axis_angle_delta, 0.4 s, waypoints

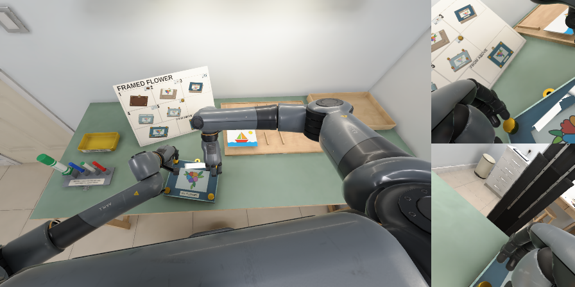R 413 -56 834, -1 2 -100, -100 5 1, 37, tips 16 20 123, 26 74 124, 6 73 124, -13 40 67. L 455 122 835, -1 -1 -100, -97 24 1, 37, tips 17 -20 124, 26 -74 124, 6 -73 125, -13 -40 67. Base. Head -9 57. Camera 119 -11 1469, 54 -8 -84, -16 -99 0

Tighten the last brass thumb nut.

right position: 1.6 -0.5 0.0; rotation: -0.01 -0.02 1.00 18.9; gripper: 3.7; thumb: 0.0 0.0 0.0; index: 0.0 0.0 0.0; middle: 0.0 0.0 0.0; ring: 0.0 0.0 0.0
left position: 1.3 -0.4 0.0; rotation: 0.03 -0.01 1.00 14.8; gripper: 3.7; thumb: -0.1 -0.1 0.0; index: 0.0 0.0 0.0; middle: 0.0 0.0 0.0; ring: 0.0 0.0 0.0
base: 0.0 0.0 0.0
